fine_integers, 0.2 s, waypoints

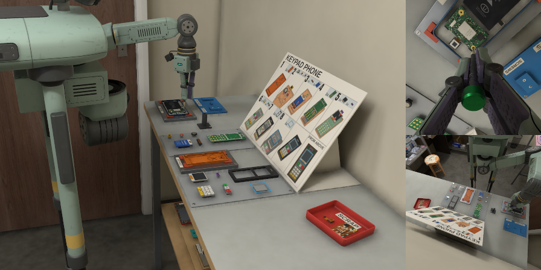R 579 253 934, 0 0 -100, 82 57 0, 6. Base. Camera 26 -1025 1420, 40 81 -42, 90 -43 3
57863,25281,93442,-14534,-27835,-29,589,0,0,0

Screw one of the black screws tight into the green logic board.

57651,25211,93242,-20634,-23677,-34,47,0,-4,0
